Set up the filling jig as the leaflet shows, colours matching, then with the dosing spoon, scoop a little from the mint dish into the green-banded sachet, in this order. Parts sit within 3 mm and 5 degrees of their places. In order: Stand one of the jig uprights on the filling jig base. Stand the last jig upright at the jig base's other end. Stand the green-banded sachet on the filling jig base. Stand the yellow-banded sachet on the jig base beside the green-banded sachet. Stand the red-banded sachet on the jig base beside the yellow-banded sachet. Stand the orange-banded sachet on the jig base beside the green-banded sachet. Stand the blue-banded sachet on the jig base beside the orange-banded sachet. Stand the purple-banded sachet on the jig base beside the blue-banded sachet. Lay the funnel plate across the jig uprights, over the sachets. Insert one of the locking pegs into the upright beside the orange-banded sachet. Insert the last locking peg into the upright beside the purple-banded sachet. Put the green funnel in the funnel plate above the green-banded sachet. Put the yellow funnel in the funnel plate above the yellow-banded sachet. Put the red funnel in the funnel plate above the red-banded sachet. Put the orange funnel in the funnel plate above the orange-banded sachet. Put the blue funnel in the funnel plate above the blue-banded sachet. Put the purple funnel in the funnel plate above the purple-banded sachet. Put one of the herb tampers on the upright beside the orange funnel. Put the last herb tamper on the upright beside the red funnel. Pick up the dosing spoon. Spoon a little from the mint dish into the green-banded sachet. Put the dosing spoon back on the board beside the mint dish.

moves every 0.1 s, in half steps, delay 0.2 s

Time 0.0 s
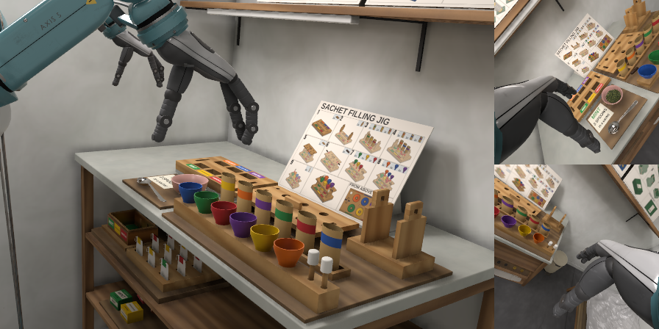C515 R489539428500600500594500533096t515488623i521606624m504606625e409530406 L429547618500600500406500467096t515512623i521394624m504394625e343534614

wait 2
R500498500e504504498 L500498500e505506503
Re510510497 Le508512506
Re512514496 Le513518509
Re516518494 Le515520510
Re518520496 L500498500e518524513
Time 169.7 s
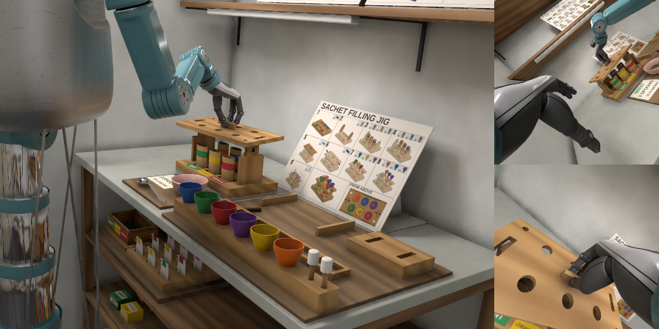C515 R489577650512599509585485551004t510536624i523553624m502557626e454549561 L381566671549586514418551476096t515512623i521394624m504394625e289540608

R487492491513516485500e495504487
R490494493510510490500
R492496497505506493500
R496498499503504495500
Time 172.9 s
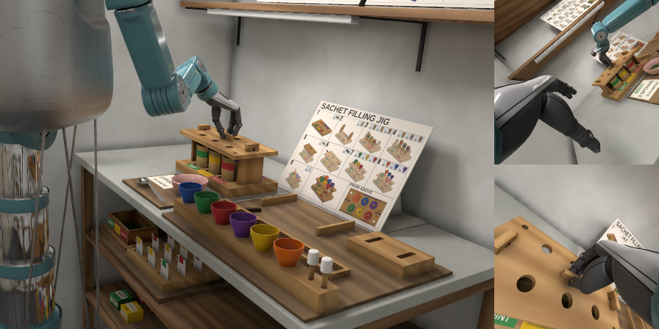C515 R489586650507600503592492539003t511537624i522553624m505557626e455547566 L381566671549586514418551476096t515512623i521394624m504394625e289540608

hold
R500500500t507527489i497485493m500489495
Rt502510497i499495498m500496498
Rt500499500i501500500m500501500
Rt501499500i503501500
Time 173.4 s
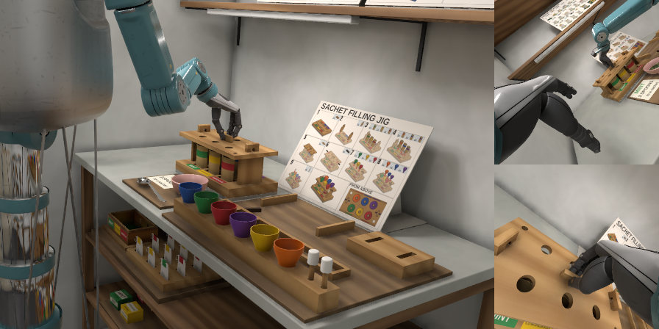C515 R489587650508600503592492539004t511536624i519554624m506557626e455547566 L381566671549586514418551477096t515512623i521394624m504394625e289540608

Rt501499500i501502500m500502500
Rt501498500i501502500m500502500
Rt501495500i501506500m500506499
Rt503492500i500509501m499508499
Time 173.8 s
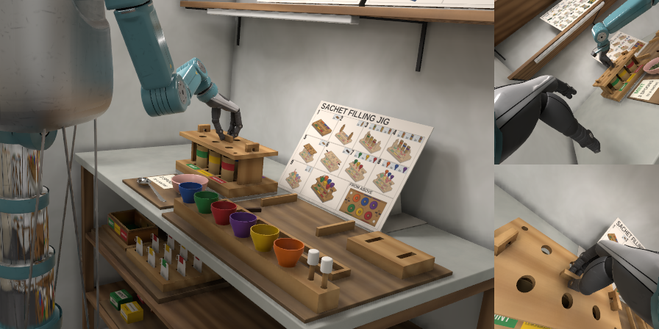C515 R490587650507600503592492539009t511533624i522556624m506560627e455547566 L381566671549586514418551477096t515512623i521394624m504394625e289540608

Rt503494500i499508501m499506499
Rt503497501
Rt501500500i499502500
Rt501501500
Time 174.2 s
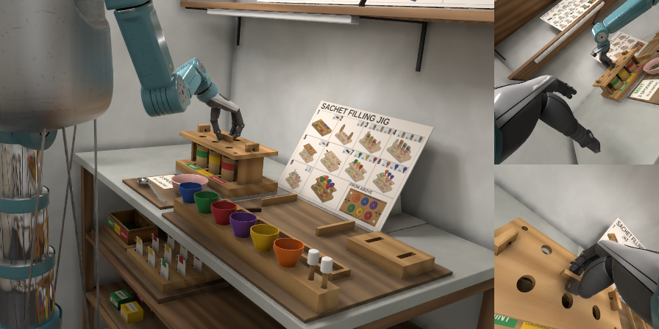C515 R490587650508600503592492539024t514527624i522565625m505567625e455547566 L381566671549586514418551477096t515512623i521394624m504394625e289540608

Ri499501500
hold
Rt501500500
R500498500
R500488500t502500500
R500474500t501500500e510496503
R500458500
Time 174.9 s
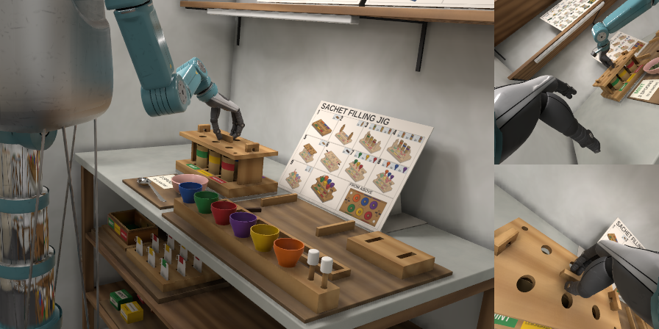C515 R489586650507600503592492539024t515527624i521566625m505567625e455547566 L381566671549586514418551476096t515512623i521394624m504394625e289540608

R500452500t499500500
R500456500
R500466500
R500482500
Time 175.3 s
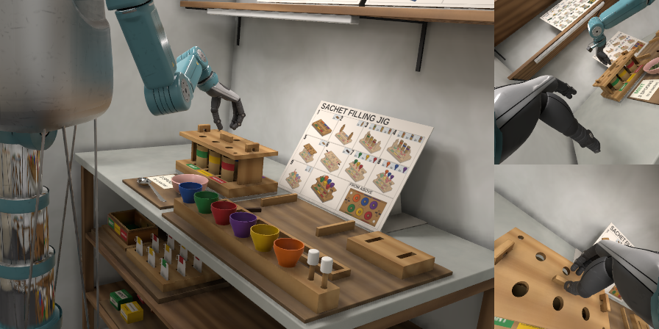C515 R489577650508600503592492539024t515527624i521566625m505567625e457546567 L381566671549586514418551477096t515512623i521394624m504394625e289540608

R500494500
hold
hold
hold
Rt500496501i500506502m500496498
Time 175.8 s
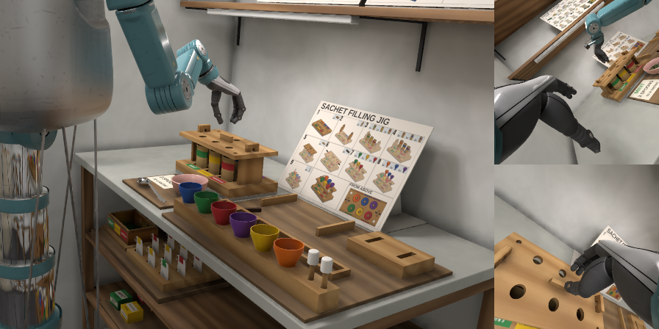C515 R489574650508600503592492539024t515527624i521566625m505567625e457546567 L381566671549586514418551476096t515512623i521394624m504394625e289540608

Rt500484502i499519502m500484486
Rt500471501i496529501m501479469
Rt501469499i495529498m501482459
Rt501475497i496521496m501493466
Rt500486497m501498483
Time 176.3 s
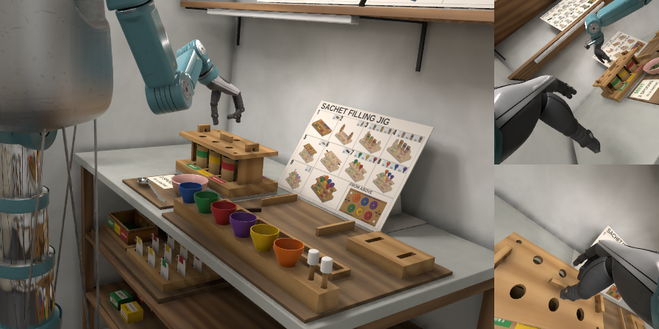C515 R489574650508600503592492539054t515501626i518595627m505545594e457546567 L381566671549586514418551477096t515512623i521394624m504394625e289540608

Rm501499494
Rm500500497
R500496500
R503480495500496500500m500501498
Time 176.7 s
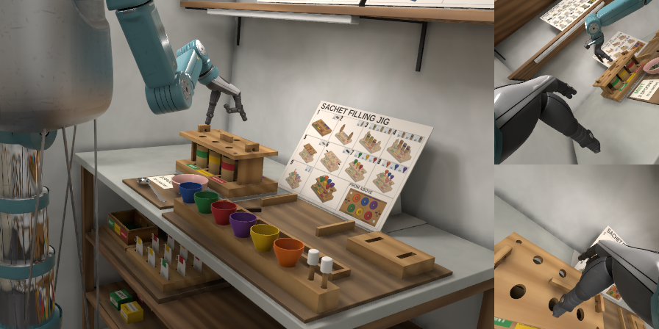C515 R489574650507600503592492539071t515488623i516605624m506543576e457546567 L381566671549586514418551477096t515512623i521394624m504394625e289540608

R508466486499490502500t500507502i499498501
R516468464499480504500t500513501i499492501
R521480446501470506500t500515501i500489501
R525494437501464506500t500511500i500487501
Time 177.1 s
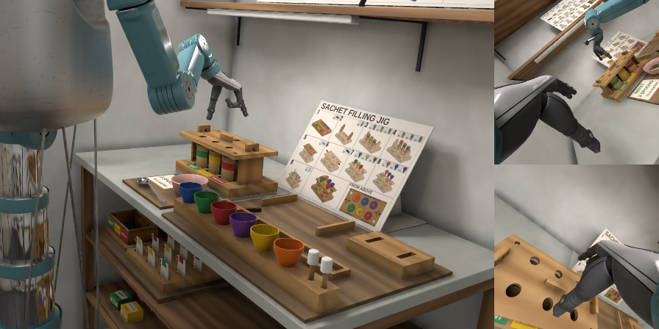C515 R491569647506600504589493546064t515494625i515602625m506544574e461546564 L381566671550586514418551476096t515512623i521394624m504394625e289540608

R527504438500462507500t500511500i500487500
R527508438500462507500t500512500i500488500
R528508436500462507500t500512500i500489500
R526506435500462507500t500511500i500488500e543470408
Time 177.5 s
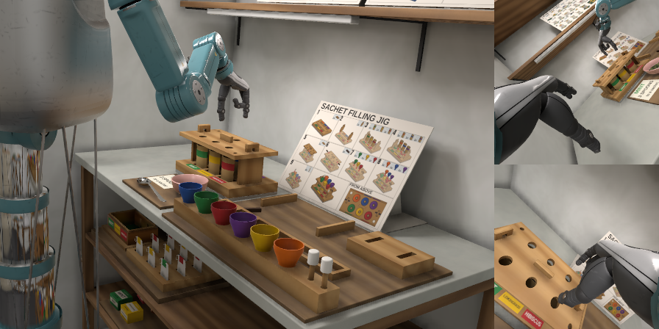C515 R496569633500600505573497568040t515509625i515585625m506544574e469545545 L381566671550586514418552477096t515512623i521394624m504394625e289540608

R526506435501462508500t500509500i500488500
R525508437501462508500t500509500i500488500
R527510438500462507500t500509500i500495500
R527512438500462507500t500503500i500495500
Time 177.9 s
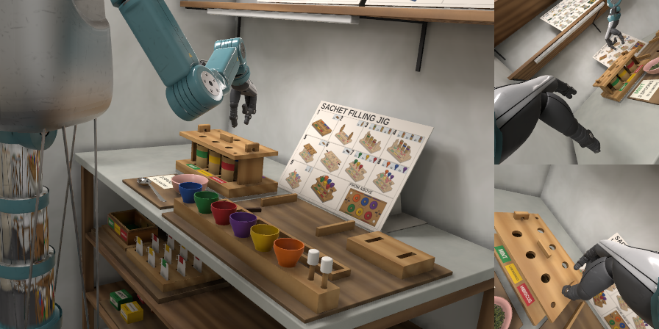C515 R502570619494600504551499586021t515521625i515571626m506544574e478538527 L381566671550586514418552477096t515512623i521394624m504394625e289540608

R527516438501462508500t500504500i500497500
R525522437501462508500t500504499i500494499
R525528437500462507500t501514496i502486496m500500497
R527536438500462507500t500501500i499500500m499500500
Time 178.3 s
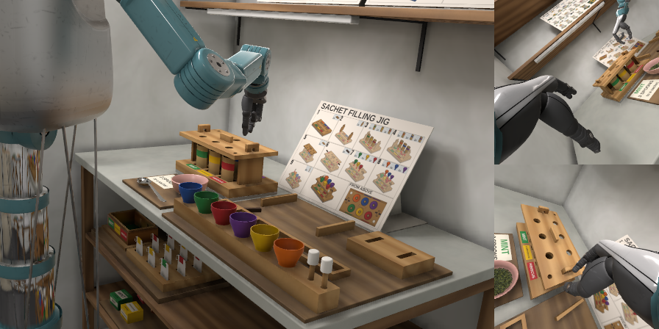C515 R507574606488599503525501597012t515527625i515565625m506544574e482529514 L381566671550586514418552477096t515512623i521394624m504394625e289540608

R527546438501462506500i499504501m500500501
R526564440501462506500
R523580443500464507500
R521594453501470506500
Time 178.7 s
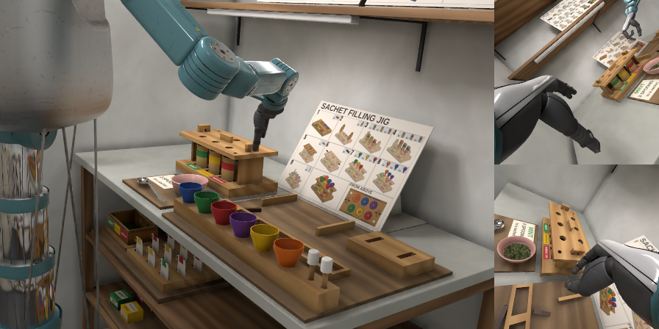C515 R513584592483599499497501600010t515529624i515564625m506544575e484525511 L381566671550586514418551477096t515512623i521394624m504394625e289540608

R516600464500478503500
R508592479500486500500
R504576488498492499500
R502552494
